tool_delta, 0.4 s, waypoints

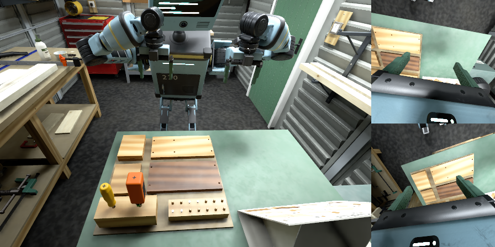R -110 311 705, 0 100 0, 100 0 0, 110. L 241 309 688, 0 100 0, 100 0 0, 110. Base. Camera 1461, 3 63 78, 100 -4 0

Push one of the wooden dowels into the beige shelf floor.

R501501499500500500500 L501501500 B566452529
